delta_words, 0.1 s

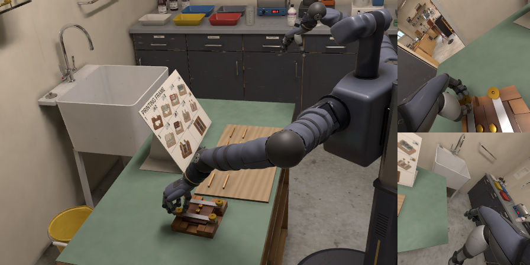R 365 673 1830, 0 100 0, -66 0 76, 96, tips 15 -12 123, 21 106 124, 4 106 125, -13 107 122, -28 104 102. L -141 909 1093, 1 100 -1, 100 -1 -5, 17, tips 16 -31 124, 24 -63 125, 6 -61 125, -10 -40 59, -21 -39 54. Base. Camera 966, -4 50 87, 100 8 0

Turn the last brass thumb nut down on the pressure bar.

R away 1 L right 1 cw 16 close 15t500486496i499506498m500508497r499500499l500500499 B500500500
